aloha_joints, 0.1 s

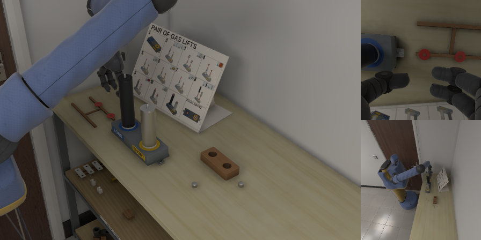R joints 120 9 -115 109 -61 22 102, 646 105 112, -1 0 -100, 4 100 0, 33, tips 0 -29 159, 15 26 160, -15 26 160. Torso joints 552. Base. Camera -178 -1323 1114, 51 64 -57, 78 -62 0
[2.092, 0.152, -2.010, 1.909, -1.068, 0.380, 1.783, 0.21, 0.000, -0.029, 0.159, 0.015, 0.026, 0.160, -0.015, 0.026, 0.160, 0.552, 0.000, 0.000, 0.000]

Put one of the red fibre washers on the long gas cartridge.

[2.038, 0.134, -2.030, 1.935, -1.039, 0.304, 1.820, 0.20, 0.000, -0.027, 0.159, 0.015, 0.025, 0.160, -0.015, 0.026, 0.160, 0.551, 0.000, 0.000, 0.000]
